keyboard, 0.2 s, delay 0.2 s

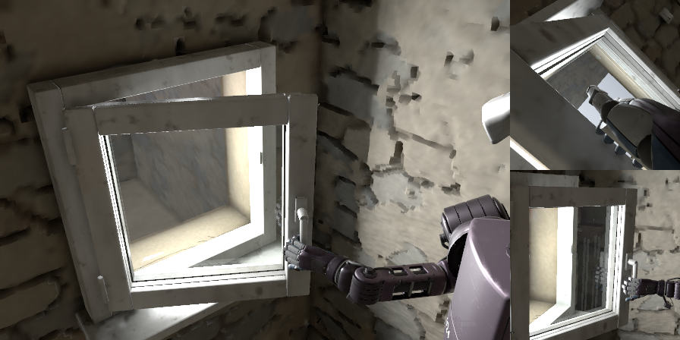R 107 704 920, -10 -1 100, -100 0 -10, 0, tips 54 80 67, 20 68 88, 4 71 93, -11 66 89, -26 57 77. Camera 1898, -1 47 88, 100 2 0

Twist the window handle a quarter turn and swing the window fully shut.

-
